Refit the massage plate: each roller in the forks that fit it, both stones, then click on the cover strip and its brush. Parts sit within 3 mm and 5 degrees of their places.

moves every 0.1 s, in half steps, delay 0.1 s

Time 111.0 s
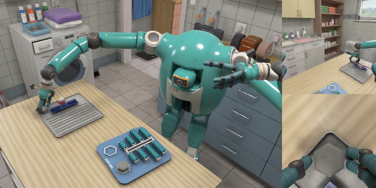C535 R372709515469595503509500600051t500466645i512534647m488534647e439631565 L561603431400508503504503600126t500575645i512426647m488426647e665656444

R500500500
Rt500504500i500496500m500496500
Ri500495500m500495500
Rt500505500i500495500m500495500
Rt500504500i500495500m500495500
Rt500500501i500495500m500494500
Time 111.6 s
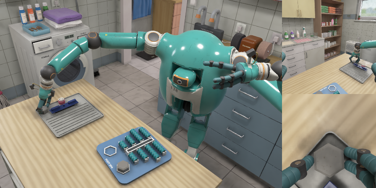C535 R372709515469595503509500600043t500469645i512530647m488530647e439631565 L561603431400508503504503600126t500575645i512426647m488426647e665656444

Rt500505499i500496499m500496499
Rt500516496i500489497m500489497
Rt500526490i500483494m500483494
R500498500t500528490i500480494m500480494
R500484500t500528489i500479493m500479493
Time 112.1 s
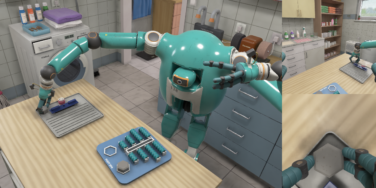C535 R372709515469595503509500600039t500471645i512528646m488528647e439631565 L561603431400508503504503600126t500575645i512426647m488426647e665656444

R500466500t500527490
R506444496
R518432489500498500500
R542438471500492500500e503460512
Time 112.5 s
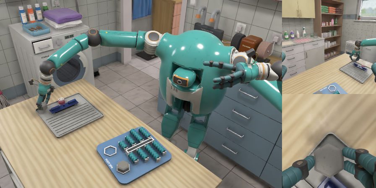C535 R373700515469595503509500600039t500472645i512528646m488528646e439628567 L561603431400508503504503600126t500575645i512426647m488426647e665656444

R562456456500486500500
R576478444500484500500
R582492440500482500500
R584500439502482501500
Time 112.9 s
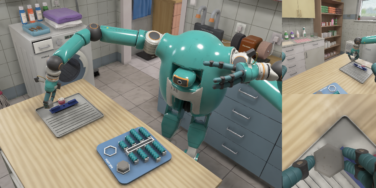C535 R386692504469595499499500600039t500472645i512528646m488528646e440621569 L561603431400507503504503600126t500575645i512426647m488426647e665656444

R583500437500484500500
R583500437501484498500
R583500439501482498500
R583500439500482500500
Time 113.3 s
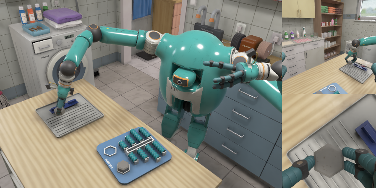C535 R405692490469595496486500599039t500472645i512528646m488528646e440621565 L561603431400508503504503600126t500575645i512426647m488426647e665656444

R585500438500484500500e506498459
R585500438501484498500e508494453
R583500437501482498500
R584504439500482500500
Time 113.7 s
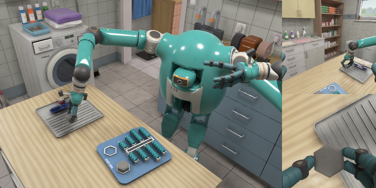C535 R423692476470595492473500596039t500472645i512528646m488528646e441621556 L561603431400508503504504600126t500575645i512426647m488426647e665656444

R583498439498484499500
R583498439498484499500
R583500439500482500500
R583500437500482500500
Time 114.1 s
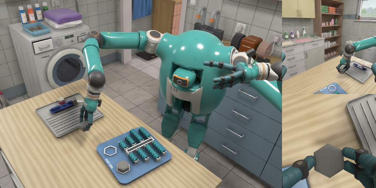C535 R444692461472595487459500591039t500472645i512528646m488528646e445623540 L561603431400508503504503600126t500575645i512426647m488426647e665656444

R583500437500484500500
R585500438500482500500
R582502440500482500500
R569520450500486500500e534510443
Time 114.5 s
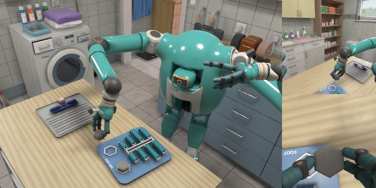C535 R460692449474595485449500586039t500472645i512528646m488528646e449624529 L561603431400508503504503600126t500575645i512426647m488426647e665656444

R550538461500490500500e530516454
R528544477
R510538492498498499500
R503522499
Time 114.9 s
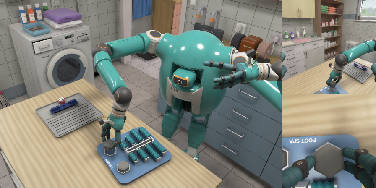C535 R469701441475595483444500583039t500472645i512528646m488528646e456629519 L561603431400508503504503600126t500575645i512426647m488426647e665656444

hold
hold
hold
R500508500
R501514503
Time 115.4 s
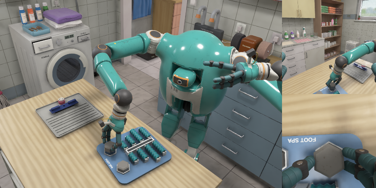C535 R469702441475595482444500583039t500472645i512528646m488528646e456629519 L561603431400508503504503600126t500575645i512426647m488426647e665656444

R502518501502500501500
R500516500
R500516500
R500514500
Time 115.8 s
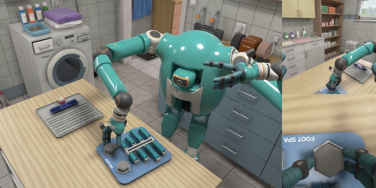C535 R470705442474595483444499583039t500472645i512528646m488528646e456631518 L561603431400508503504503600126t500575645i512426647m488426647e665656444

hold
R500502500
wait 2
Rt500514496i500489497m500489497
Rt500500501i500499500m500499500
Rt500499500i500501500m500501500
Rt500497500i500502500m500503500
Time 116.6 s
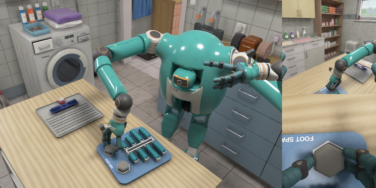C535 R470707442474595483444500583041t500470645i512529647m488529647e456632518 L561603431400508503504503600126t500575645i512426647m488426647e665656444

Rt500497499i500504500m500504500
Rt500497500
Ri500503500m500503500
Ri500502500
R500488500t500499500
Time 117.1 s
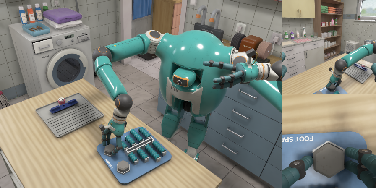C535 R470707442475595483444499583049t500466645i512533647m488533647e456632518 L561603431400508503504503600126t500575645i512426647m488426647e665656444

R500470500t500499500
R490448508i500501500
R474432523
R454438543
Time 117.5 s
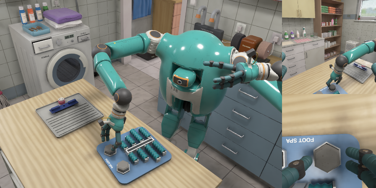C535 R468699443474595483444500583050t500466645i512533646m488533647e455629519 L561603431400508503504503600126t500575645i512426647m488426647e665656444

R435464561501498498500
R424488571501496498500
R421498574501496498500
R421500574
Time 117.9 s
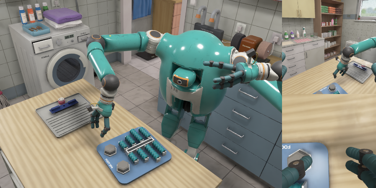C535 R454692456475595483442500582051t500466645i512534646m488533647e447623534 L561603431400508503504503600126t500575645i512426647m488426647e665656444

R421500574503498499500e475484583
R421500574503496499500
R421500574501496498500
R422500575
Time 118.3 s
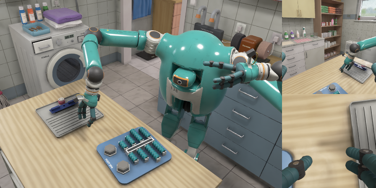C535 R434692475477596483440500580051t500466645i512534646m488533647e440620558 L561603431400507503504503600126t500575645i512426647m488426647e665656444

R421502574501498498500
R421502572501496498500
R421500572501496498500
R421500574
